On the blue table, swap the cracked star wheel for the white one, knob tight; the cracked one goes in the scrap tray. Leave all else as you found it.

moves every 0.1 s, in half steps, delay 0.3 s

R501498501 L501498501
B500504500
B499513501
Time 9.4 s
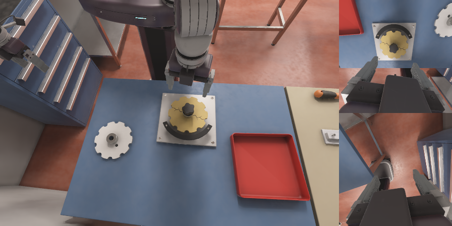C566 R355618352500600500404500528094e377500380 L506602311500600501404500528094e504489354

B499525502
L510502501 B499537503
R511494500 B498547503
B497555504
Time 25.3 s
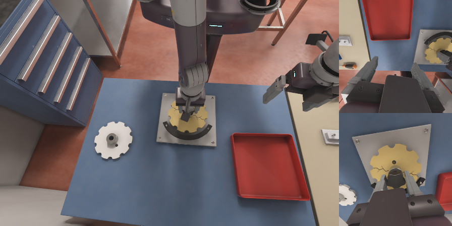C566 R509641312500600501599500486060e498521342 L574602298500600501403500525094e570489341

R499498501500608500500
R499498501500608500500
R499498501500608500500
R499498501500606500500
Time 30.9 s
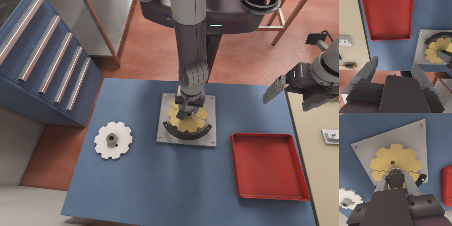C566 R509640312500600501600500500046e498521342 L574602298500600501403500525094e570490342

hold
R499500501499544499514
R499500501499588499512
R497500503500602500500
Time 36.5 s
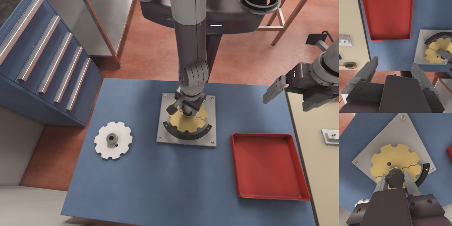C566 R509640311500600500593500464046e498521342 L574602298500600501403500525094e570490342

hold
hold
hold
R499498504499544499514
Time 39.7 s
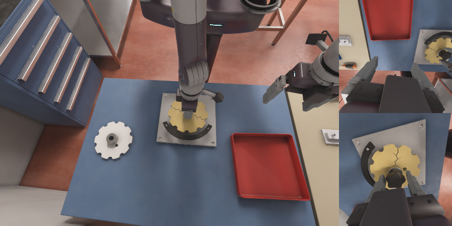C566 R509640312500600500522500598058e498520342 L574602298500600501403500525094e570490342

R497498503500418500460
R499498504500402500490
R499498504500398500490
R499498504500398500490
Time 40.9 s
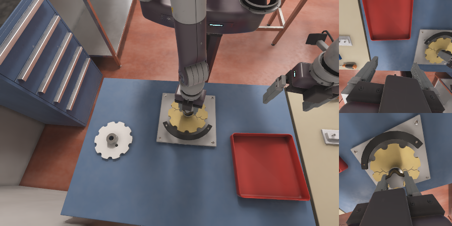C566 R509640312500600500400500510045e498520342 L574602298500600501403500525094e570490342

R499498504500400500500
R499498504500398500500
R499498504500400500500
R499498504500400500500
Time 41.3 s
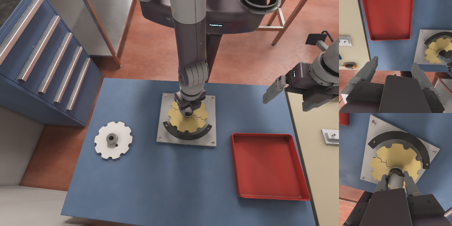C566 R509639312500600500416500445045e498520343 L574602298500600501403500525094e570490342

R499498504500400500500
R499498504500400500500
R499498504500398500500
R499496504500396500500
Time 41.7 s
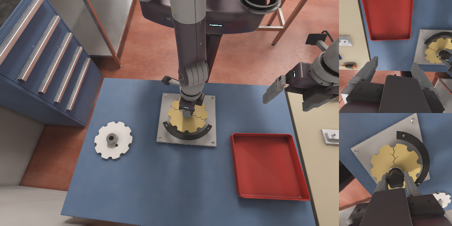C566 R509639312500600500487500401045e498520343 L574602298500600501403500525094e570490342

R499496504499392499500
R499494504499390499500
R499492504497398500500
R499494504500438500500
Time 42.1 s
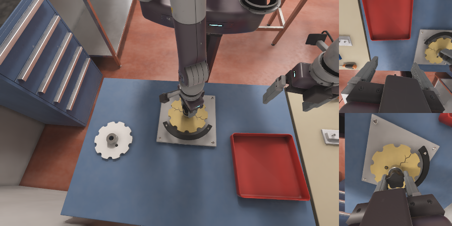C566 R509639312500600501562500422045e497520343 L574602298500600501403500525094e570490342

R499496504501480501500
R499498504500498500500
hold
hold
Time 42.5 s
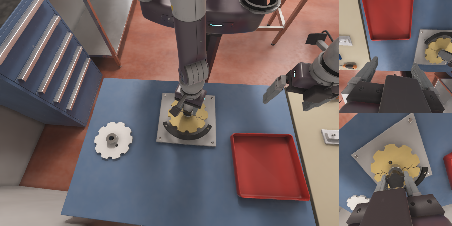C566 R509639312500600500592500461045e497520343 L574602298500600501403500525094e570490342

R497482503
R492466506501508501500
R466464512500538500500
R436470516500568500500 L496498504
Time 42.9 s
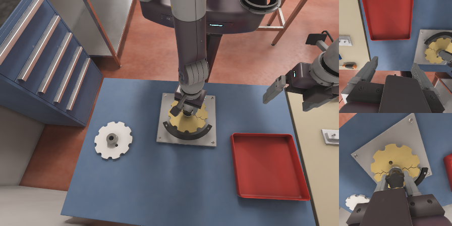C566 R509637312500600500592500461045e497518344 L574602298500600501403500525094e570490342

R420484519500584500500 L484504504
R412498523501590501500 L469512506
R412502523501592501500 L445524510
R411502522500594500500 L424536515497500500500
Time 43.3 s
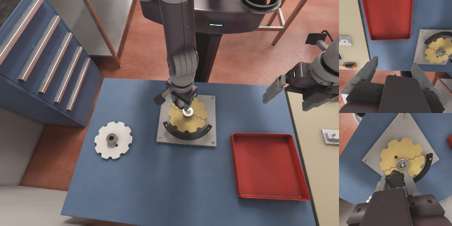C566 R497631315500600500567499425045e489512346 L573602299500600501403500525094e569490342

R412502523500594500500 L412540518
R412502523501594501500 L408542519
R412504523501594501500 L407542521
R415510520501594501500 L408542519
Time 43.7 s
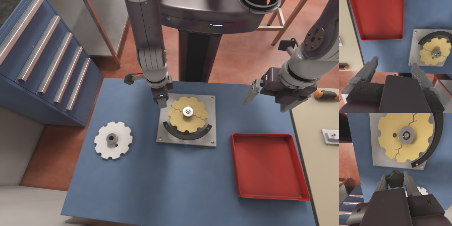C566 R481632319501600500511500401045e480510346 L560609301501600500403501525094e564492340

R422524519500594503500 L407542518
R435542517500592503500 L408544519
R453566513500584500500 L408544519
R472582509499572501500 L408542519
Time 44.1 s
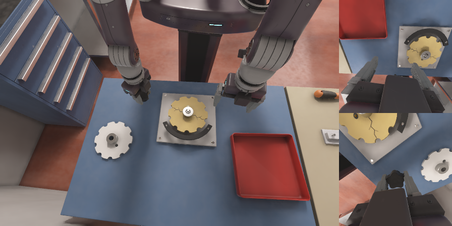C566 R463634324501600500443501418045e467510347 L540618305501600500403501525094e552498336

R487570504499550501500 L412542518
R499546501499530501500 L418538518
R501520501499514501500 L439528513
L462516510
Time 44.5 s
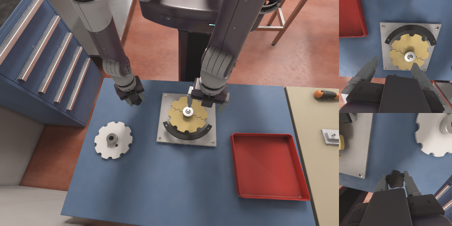C566 R454649327501600501407501463045e458522343 L520628309502600500403502525094e537506334

R503498503 L483506506
L496500501500500503500
L501500501
hold
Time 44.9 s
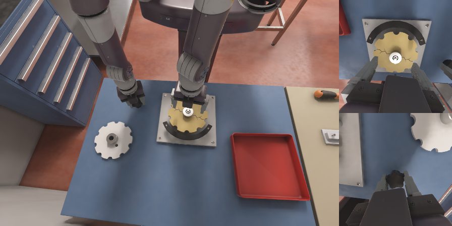C566 R454653327500600500404500471045e458527341 L509634312501600500403501525094e527513335

hold
hold
hold
L503496503
R504498501
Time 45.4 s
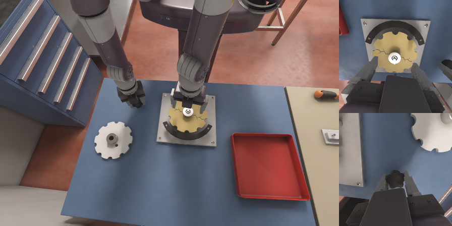C566 R454653327500600500404500471045e458527340 L509634312500600500403500525094e527513334

hold
R501498501
hold
R501502501 L501506504
R501510501 L504522504
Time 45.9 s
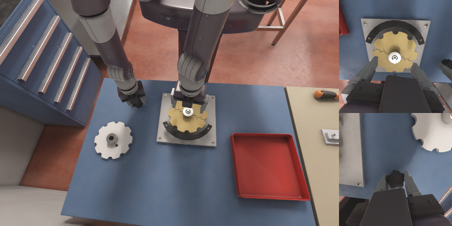C566 R454653327500600500404500471045e458527340 L509634312500600500403500525094e527513335

R501518501 L504538504500500500482
R500524500 L503552503
R501524501 L501552501
R501518501 L501538501
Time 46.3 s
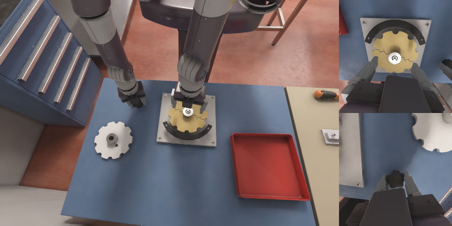C566 R454655327500600500404500471045e458529340 L509636312500600500403500525094e527514334

R501510504 L503520503
hold
R501502504500500500531 L503500503499500501460
L501498501499500501460
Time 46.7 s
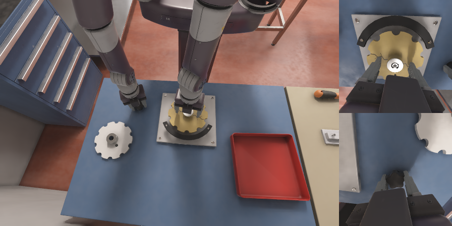C566 R454660326500600500404500471045e457534338 L509647312501600500403501525076e524524330

R501500501 L500498500500500500460
L500498500500500500490
R501490501 L500490500500500500490
R501476501 L500476500500500500490
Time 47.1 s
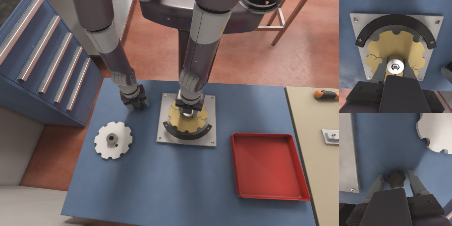C566 R454661327500600500404500471077e457534338 L510648313500600500403500525043e524524330

R500452500500504500500 L500456500
R499426499500510500500 L500442500
R491418489500530500500 L504432499
R481432473500558500500 L513424493
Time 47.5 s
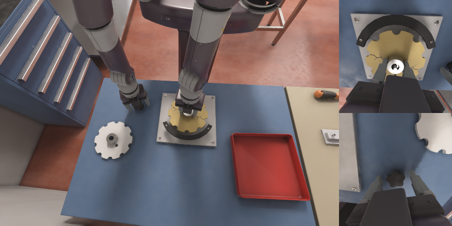C566 R454657326500600500404500471076e458529340 L509645313500600500403500525043e525520331

R474454463501580499500 L532432479
R471474458501588499500 L560456459
R471488458500588500500 L580480444500500500500
R473496459500588500500 L587494440
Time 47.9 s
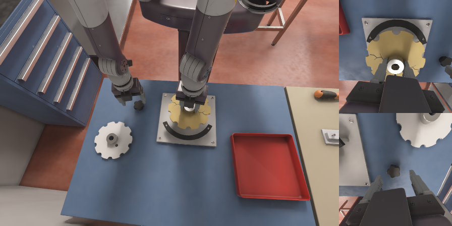C566 R451642322500600499400500503076e457518344 L511630311500600500403500525043e531509335

R473498459500588500500 L590500440
R471498461500588500500 L589500441
R471498463499588501500 L589500441
R471498461499588501500 L589498441
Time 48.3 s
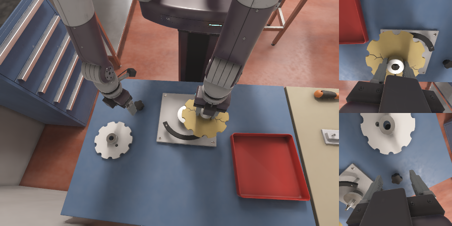C566 R445640314501600500419500559076e454519343 L525627300499600501403499525043e541508330

R473498459500588500500 L589498441
R471498461500588500500 L589500441
R471498461499588501500 L590500440
R471498461499588501500 L589500441
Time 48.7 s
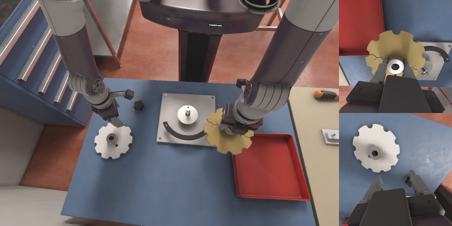C566 R438640305500600500474500597076e451523340 L544628287499600501403499525043e553511322

R471500461499588501500 L587504443
R470506462497588500500 L584514443
R476514468497572500500 L573534451
R487524482499542501500 L555558464
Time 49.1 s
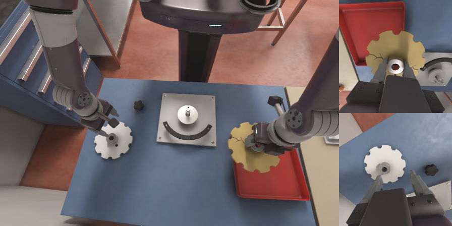C566 R431640294500600501548499588076e447531337 L565630271499600501403499525043e568519315

R494522494499518501500 L534564477497500497500
R497510500 L514548491
L503526500
hold
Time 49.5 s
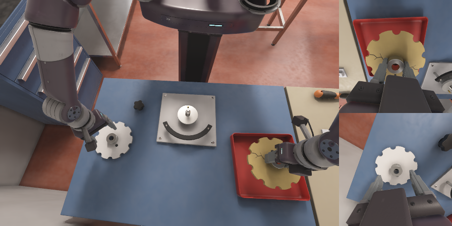C566 R427644288500600501582499558076e446538335 L579640261499600501403499525043e575533309

hold
hold
hold
hold
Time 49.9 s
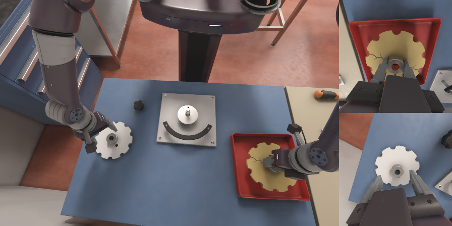C566 R426645288500600500582500557076e446538335 L580646261500600500403500525043e575536308

hold
R499498504 L497494503
hold
hold
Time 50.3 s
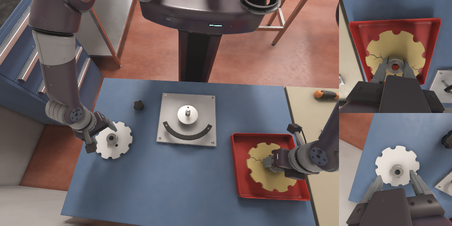C566 R426645288500600500582500557076e446539335 L580646260500600500403500525043e575536308

hold
R504512501 L500510503
R508530500 L500526503
R510546499 L500540503
R508554497 L499544501
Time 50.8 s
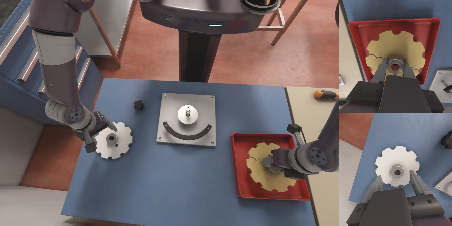C566 R426645288500600500582500557076e445539335 L580646260500600500403500525043e575536308

R506546500 L499536501
R501530504 L499520501
R500514506 L500504503
R500502503500500500460 L500500506500500500533
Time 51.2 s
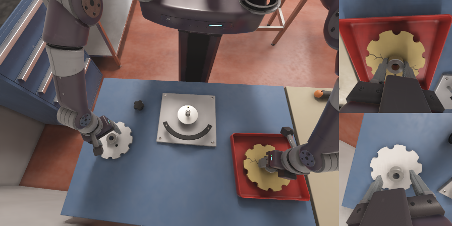C566 R428656288500600501582500557076e446549333 L580656261500600500403500525043e575546306

R500498503500500500460
R500498503500500500460
R499498501500500500460 L499498501
hold
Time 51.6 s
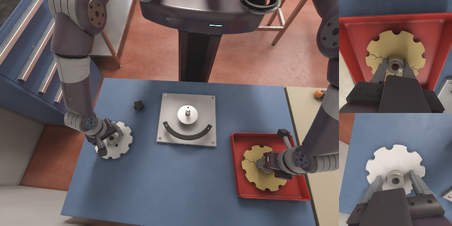C566 R429659288500600500582500557066e446551333 L580658261500600500403500525057e575547306

hold
R500496503 L500496503
R500484503 L500482503
R500464503499498499500 L500464503
R499436501499486499500 L500436503
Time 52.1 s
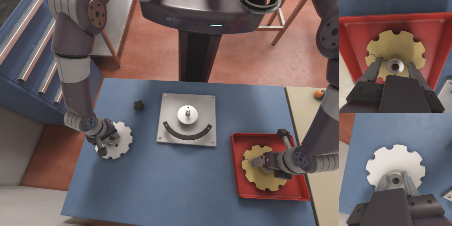C566 R428659288500600500582500557042e446551333 L579658261500600500403500525076e575547306

R503412503500472500500 L501414504
R511398506500456500500 L501404504
R524400510500442500500 L500406503
R551420517501430501500 L500428503
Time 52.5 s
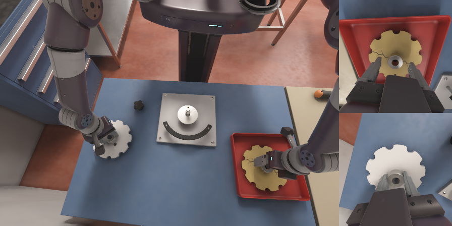C566 R428652288501600500579500561042e446544334 L579651260500600500403500525076e575540307

R577444525501422501500 L500454503
R594470530501420499500 L501478501
R599486533501424499500
R601494535501426499500
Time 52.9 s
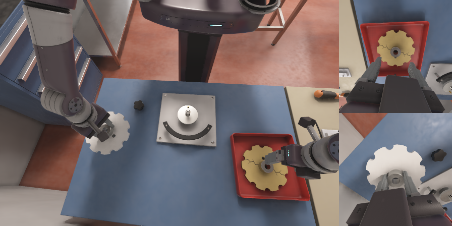C566 R434633290500600500547500588042e451527337 L579632261500600500403500525076e574526311

R601496535500426500500
R599496536500426500500
R599494536501426499500
R599494533501426499500
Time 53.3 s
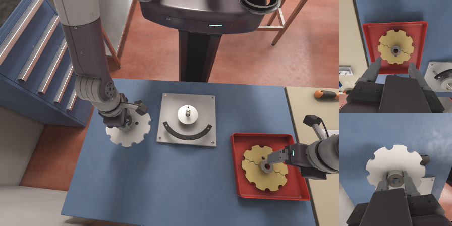C566 R458629296500600500483500598042e467516340 L580630260500600500403500525076e574524311

R601496535501424499500
R601496535501424499500
R598496535499426499500
R596496533499428499500
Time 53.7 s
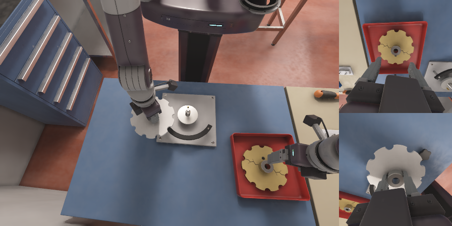C566 R477629302500600500438500579042e477514342 L580630261500600500403500525076e574524311

R589496532501434499500
R564502524501452499500
R535510512499474499500
R514506506499488499500
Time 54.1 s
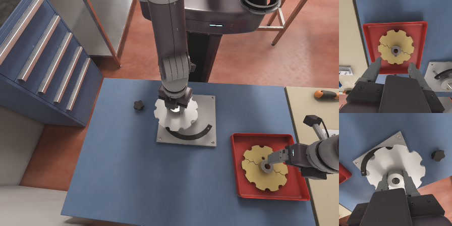C566 R499629309500600500406500533042e490512345 L580630260500600500403500525076e574524311

R501500504
hold
hold
R500494503
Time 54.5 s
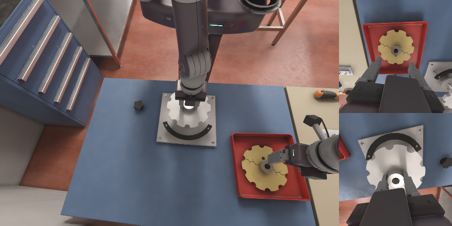C566 R509631312500600500400500509042e496514346 L580630260500600500403500525076e574524311

hold
R499502501
R497514500
R497522500
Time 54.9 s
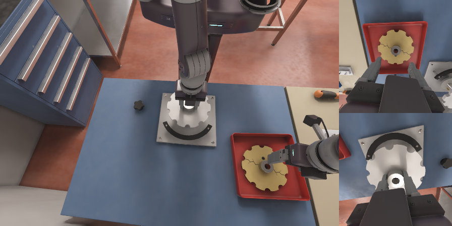C566 R509631312500600500400500509042e496514346 L580630260500600500403500525076e574524311

R499526501
R500524503500500500500
R500520503
R499518501500500500500
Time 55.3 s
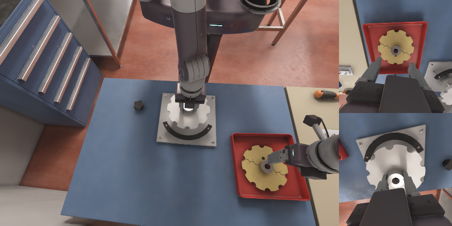C566 R509636311500600500400500509042e497517345 L580630260500600500403500525076e574524311

R497518503
R499518504
R500518503
R499518504
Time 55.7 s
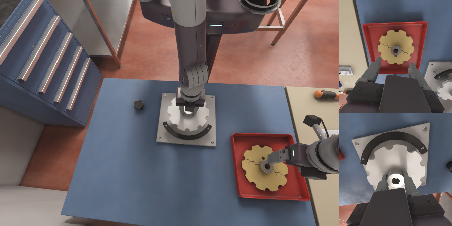C566 R509642311500600500400500509042e498523342 L580630260500600500403500525076e574524311

R499516504
R499510504
hold
hold
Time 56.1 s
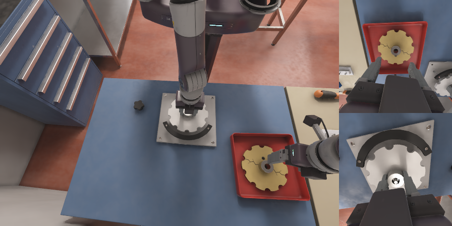C566 R509646311500600500400500509042e498526341 L580630260500600500403500525076e574524311

R499496501
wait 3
R500498503500500500534
hold
hold
